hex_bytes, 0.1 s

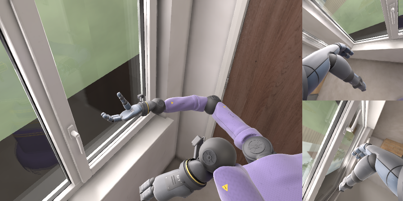R -156 585 653, -67 -72 -15, -57 63 -53, 83, tips 17 -11 104, 26 92 107, 7 92 107. L 32 542 262, 0 100 0, 99 0 15, 83, tips 17 11 104, 26 -92 107, 7 -92 107. Camera 1887, 0 65 76, 100 0 0

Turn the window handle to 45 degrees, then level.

8548FC7E984F95991E000800800800800800800800800800800800800800800800000800800800800800800800800800
